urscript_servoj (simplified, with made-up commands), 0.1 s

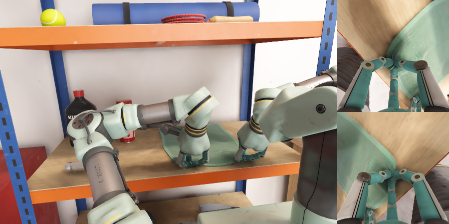R joints 145 29 -117 127 -101 77 67, 438 -113 961, 50 1 -87, -87 -2 -50, 5, tips 0 -12 143, 7 3 142, -11 2 142. L joints 112 24 -75 121 -134 131 50, 433 71 961, 43 1 -90, 90 2 43, 5, tips 0 12 144, 8 -3 142, -10 -2 142. Torso joints 156. Camera -172 209 1300, 96 -12 -26, -13 -99 -4
right: servoj([2.5376, 0.5089, -2.0453, 2.2165, -1.7706, 1.3477, 1.1774])
right: rq_move(246)
right: set_thumb([0.000, -0.012, 0.143])
right: set_index([0.007, 0.003, 0.142])
right: set_middle([-0.011, 0.002, 0.142])
left: servoj([1.9491, 0.4232, -1.3079, 2.1101, -2.3338, 2.2831, 0.8773])
left: rq_move(247)
left: set_thumb([0.000, 0.012, 0.144])
left: set_index([0.008, -0.003, 0.142])
left: set_middle([-0.010, -0.002, 0.142])
set_torso([0.156])

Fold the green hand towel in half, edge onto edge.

right: servoj([2.5375, 0.5061, -2.0438, 2.2086, -1.7634, 1.3500, 1.1688])
right: rq_move(241)
right: set_thumb([0.000, 0.005, 0.133])
right: set_index([-0.014, -0.008, 0.126])
right: set_middle([0.013, -0.007, 0.126])
left: servoj([1.9516, 0.4224, -1.3091, 2.1017, -2.3299, 2.2823, 0.8702])
left: rq_move(241)
left: set_thumb([0.000, -0.006, 0.133])
left: set_index([-0.014, 0.008, 0.126])
left: set_middle([0.013, 0.007, 0.126])
